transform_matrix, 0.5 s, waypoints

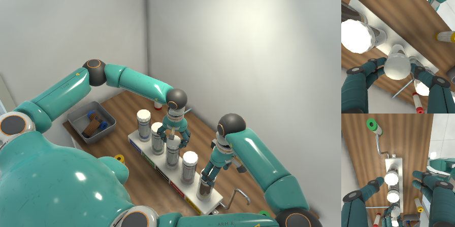R 371 -259 302, 0 0 -100, -98 20 0, 61, tips 0 -40 146, 12 39 147, -12 38 147. L 447 -29 207, 1 1 -100, -40 91 1, 47, tips 0 32 145, 12 -32 146, -12 -32 146. Base. Camera -143 -412 1128, 56 38 -73, 60 -80 4
right matrix: -0.197 -0.980 0.001 0.371 -0.980 0.197 0.001 -0.259 -0.002 -0.001 -1.000 0.302; gripper: 0.061; thumb: 0.000 -0.040 0.146; index: 0.012 0.039 0.147; middle: -0.012 0.038 0.147
left matrix: -0.915 -0.404 0.007 0.447 -0.404 0.915 0.009 -0.029 -0.010 0.006 -1.000 0.207; gripper: 0.047; thumb: 0.000 0.032 0.145; index: 0.012 -0.032 0.146; middle: -0.012 -0.032 0.146
base: 0.000 0.000 0.000

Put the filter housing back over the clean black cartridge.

right matrix: -0.197 -0.980 0.001 0.372 -0.980 0.197 0.002 -0.259 -0.002 -0.001 -1.000 0.302; gripper: 0.062; thumb: 0.000 -0.041 0.146; middle: -0.012 0.039 0.147
left matrix: -0.728 -0.685 0.009 0.446 -0.685 0.729 0.012 -0.028 -0.015 0.002 -1.000 0.208; gripper: 0.057; thumb: 0.000 0.038 0.145; index: 0.012 -0.037 0.147; middle: -0.012 -0.038 0.147
